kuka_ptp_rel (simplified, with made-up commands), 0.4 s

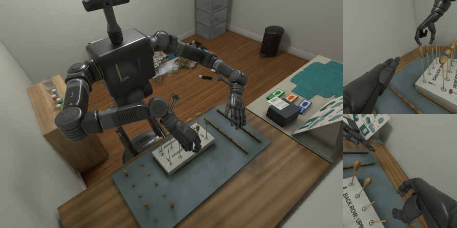R joints 94 27 -90 94 -118 64 -130, 556 -25 186, 5 -1 -100, 91 41 4, 40, tips 15 19 124, 24 74 125, 6 74 126, -10 40 66, -22 40 59. L joints 33 52 -26 91 101 -53 -20, 520 240 116, 3 -55 -84, -81 47 -34, 29, tips 56 -104 74, 27 -143 97, 4 -153 102, -18 -145 97, -40 -123 85. Torso joints 302. Base. Camera 929 -308 878, -59 35 -72, 60 80 -10

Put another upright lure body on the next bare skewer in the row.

R: PTP_REL {A1 -3.46, A2 5.95, A3 -0.97, A4 -6.45, A5 -0.15, A6 -4.57, A7 -3.82}
L: GRIP(29.2)
